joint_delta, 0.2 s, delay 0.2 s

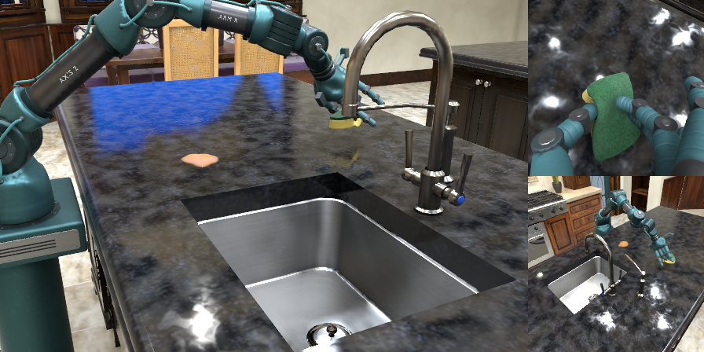R joints 19 45 67 -26 31 63, 833 -143 998, 61 18 -77, 43 -89 13, 27, tips 0 -31 145, 35 82 143, 12 7 145, -12 21 148, -35 89 140. Camera 88 -1238 1328, 39 85 -37, 91 -42 0

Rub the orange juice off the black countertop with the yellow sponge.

R585379710397470366489t500503499i500513492m500502501r500493498l500509493
